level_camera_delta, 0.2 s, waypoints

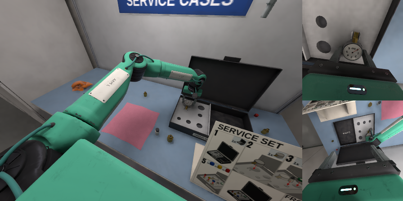R 381 14 354, 0 100 0, -90 0 43, 110. L 264 507 516, 0 100 1, -90 -1 43, 62. Base. Head 26 43. Camera 569, 0 69 73, 100 0 0

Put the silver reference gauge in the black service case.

R500500500500500500500 L500504500500500500494 B500500500 E500500
